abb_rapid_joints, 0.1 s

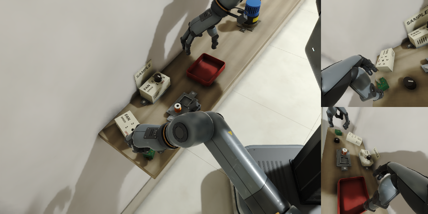R joints 87 109 -93 138 -112 47 -128, 423 -223 103, 0 -1 -100, 99 14 0, 74, tips 17 1 124, 28 92 125, 6 92 125, -13 40 67. L joints 30 52 -41 120 28 -66 48, 590 133 59, 13 -4 -99, -96 25 -14, 53, tips 17 -12 123, 27 -81 125, 6 -82 124, -13 -40 67. Torso joints 622. Base. Camera 476 476 737, 10 -58 -81, -99 -4 -9
T_ROB_R: MoveAbsJ [87.2,108.8,-92.7,138.4,-111.7,47.1,-128.2], vmax, fine, tool0;
T_ROB_R: g_MoveTo 74.5;
T_ROB_R: Set_thumb [16.7,1.0,123.8];
T_ROB_R: Set_index [27.7,92.0,124.6];
T_ROB_R: Set_middle [5.6,92.1,124.6];
T_ROB_R: Set_ring [-13.1,39.9,66.9];
T_ROB_L: MoveAbsJ [30.2,51.9,-41.4,119.5,27.8,-66.3,47.6], vmax, fine, tool0;
T_ROB_L: g_MoveTo 53.3;
T_ROB_L: Set_thumb [16.9,-11.7,123.5];
T_ROB_L: Set_index [26.7,-81.3,124.9];
T_ROB_L: Set_middle [5.6,-81.5,124.2];
T_ROB_L: Set_ring [-13.1,-40.3,66.6];
Set_torso [622.3];
Set_base [0.0,0.0,0.0];

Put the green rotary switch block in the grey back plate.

T_ROB_R: MoveAbsJ [87.2,108.7,-92.7,138.4,-111.7,47.2,-128.1], vmax, fine, tool0;
T_ROB_R: g_MoveTo 74.3;
T_ROB_R: Set_thumb [16.8,1.1,123.8];
T_ROB_R: Set_index [27.9,92.2,124.6];
T_ROB_R: Set_middle [5.6,91.6,124.6];
T_ROB_R: Set_ring [-13.1,39.9,67.0];
T_ROB_L: MoveAbsJ [30.0,51.7,-41.7,119.1,27.4,-66.0,47.6], vmax, fine, tool0;
T_ROB_L: g_MoveTo 47.5;
T_ROB_L: Set_thumb [16.9,-15.7,123.5];
T_ROB_L: Set_index [26.7,-77.3,124.9];
T_ROB_L: Set_middle [5.6,-78.0,124.2];
T_ROB_L: Set_ring [-13.1,-40.3,66.7];
